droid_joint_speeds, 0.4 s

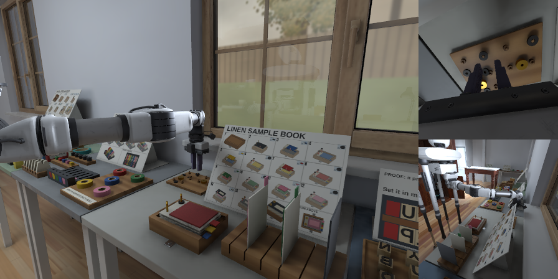R joints 21 90 -95 54 -86 86 -145, 909 71 60, 0 1 -100, -4 -100 -1, 25. Torso joints 605. Base. Camera 222 -593 392, 74 64 -21, 65 -76 -1

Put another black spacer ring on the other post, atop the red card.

[-0.10, -0.02, 0.00, -0.18, 0.00, 0.00, -0.17, 0.77, 0.000, 0.000, 0.000, 0.000]
